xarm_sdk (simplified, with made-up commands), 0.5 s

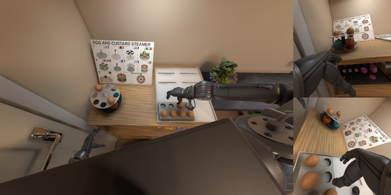R 345 -245 111, 1 0 -100, 81 59 1, 52, tips 12 7 105, 20 72 105, 5 72 105, -8 34 55, -18 33 50. L 265 216 9, 27 -57 -78, -96 -9 -27, 81, tips 13 10 103, 18 -89 104, 3 -90 105, -11 -90 102, -24 -88 86. Base. Head -15 60. Camera 115 -18 631, 48 -13 -87, -26 -97 0
right.set_servo_cartesian([345.2, -245.3, 111.0, 179.7, 0.4, 126.2])
right.set_gripper_position(549)
right.move_thumb(12.2, 7.0, 104.5)
right.move_index(20.4, 71.6, 105.4)
right.move_middle(5.2, 71.7, 105.2)
right.move_ring(-8.0, 33.7, 55.4)
right.move_little(-18.1, 33.1, 49.9)
left.set_servo_cartesian([264.5, 216.3, 8.7, -161.0, -34.9, -95.8])
left.set_gripper_position(850)
left.move_thumb(12.6, 10.4, 103.3)
left.move_index(17.7, -89.0, 104.3)
left.move_middle(3.3, -89.5, 105.2)
left.move_ring(-10.5, -90.1, 102.1)
left.move_little(-23.7, -87.9, 85.7)
base.move(0.0, 0.0, 0.0)
head.move(-14.9, 60.0)

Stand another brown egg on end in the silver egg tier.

right.set_servo_cartesian([328.6, -307.4, 88.6, 180.0, 0.3, 124.2])
right.set_gripper_position(546)
right.move_thumb(12.2, 7.3, 104.5)
right.move_index(20.3, 71.3, 105.4)
right.move_middle(5.2, 70.9, 105.6)
right.move_ring(-8.0, 33.7, 55.5)
right.move_little(-17.9, 33.0, 49.4)
left.set_servo_cartesian([264.3, 216.3, 8.7, -161.1, -35.0, -95.7])
base.move(-0.2, 0.1, 0.0)
